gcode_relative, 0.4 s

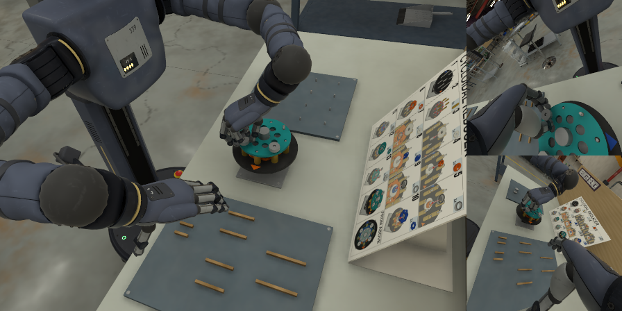R 539 -361 191, 0 0 -100, 34 94 0, 96, tips 15 -26 115, 21 119 115, 4 121 117, -12 121 113, -28 117 92. L 492 -71 115, 0 0 -100, 82 57 0, 20, tips 15 -28 125, 24 -62 126, 7 -64 125, -10 -43 56, -22 -42 51. Base. Camera 830 -571 707, -41 55 -73, 85 51 -9

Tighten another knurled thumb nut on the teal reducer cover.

T2 G91 G1 X1.0 Y0.2 Z0.6 A0.0 B-0.9 C36.4 S25.7
T2 M100 (thumb) 0.5 2.9 -0.7
T2 M100 (index) 0.0 -5.1 0.0
T2 M100 (middle) 0.0 -2.1 0.0
T2 M100 (ring) 0.2 0.8 2.0
T2 M100 (little) -0.4 1.0 1.0
